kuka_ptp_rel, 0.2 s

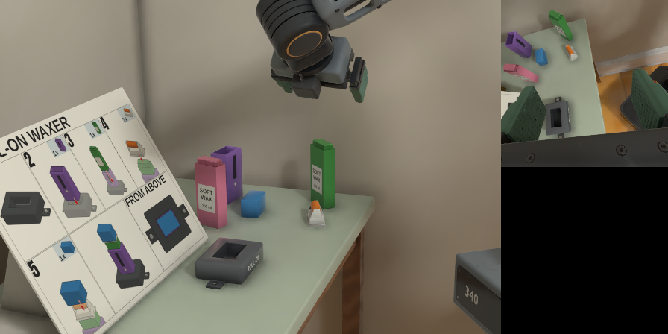R joints 13 5 114 -50 89 -50, 334 -214 317, -46 -68 -57, -80 60 -7, 94. Torso joints 499. Base. Camera 720 885 569, -23 -92 -31, -97 25 -3

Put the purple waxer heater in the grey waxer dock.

PTP_REL {A1 0.13, A2 -0.65, A3 0.55, A4 -0.02, A5 -0.14, A6 -0.04}
SET_base({forward 29.2, left 0.0, turn_left -0.05})
